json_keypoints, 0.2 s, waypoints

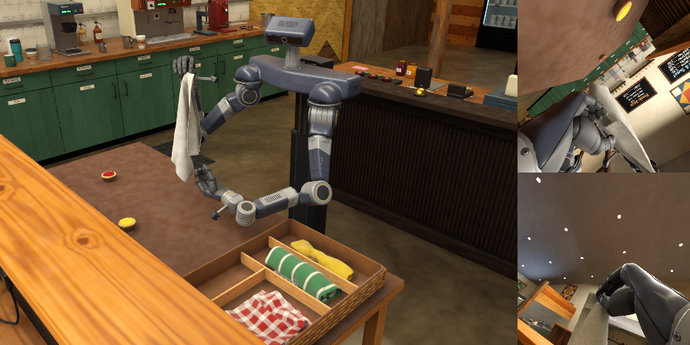R 487 -86 551, 64 76 -10, 6 8 99, 0, tips 14 47 121, 22 52 125, 3 54 125, -13 48 122, -28 50 109. L 535 24 229, -1 -61 79, -2 79 61, 39, tips 15 -20 124, 21 -74 125, 4 -74 125, -13 -75 122, -27 -76 110. Base. Camera 1449 1241 964, -63 -64 -44, -71 70 0
{"right": {"points": [409.8, -177.1, 563.2, 486.3, -86.8, 541.2, 487.6, -85.3, 561.1], "thumb": [14.5, 47.2, 121.3], "index": [22.0, 52.2, 124.9], "middle": [3.1, 54.5, 125.1], "ring": [-12.6, 48.4, 121.5], "little": [-27.8, 50.0, 109.3]}, "left": {"points": [536.2, 97.3, 133.9, 534.4, 47.1, 246.7, 535.4, 0.7, 211.0], "thumb": [15.1, -20.1, 124.0], "index": [20.6, -73.6, 125.1], "middle": [3.7, -73.8, 125.2], "ring": [-12.6, -74.6, 121.8], "little": [-27.2, -76.3, 109.6]}, "base": [0.0, 0.0, 0.000]}

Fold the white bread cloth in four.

{"right": {"points": [409.7, -176.9, 563.3, 486.3, -86.7, 541.3, 487.5, -85.1, 561.2], "thumb": [18.2, 65.5, 112.2], "index": [19.5, 39.4, 118.9], "middle": [4.3, 45.7, 121.0], "ring": [-12.6, 48.3, 121.5], "little": [-27.7, 50.0, 109.3]}, "left": {"points": [535.7, 66.6, 136.5, 536.0, 17.8, 249.9, 535.8, -29.1, 214.5], "thumb": [15.2, -19.8, 124.1], "index": [20.6, -73.7, 125.0], "middle": [3.7, -73.1, 125.4], "ring": [-12.6, -74.4, 121.7], "little": [-27.2, -76.2, 109.6]}, "base": [0.0, -0.3, 0.000]}
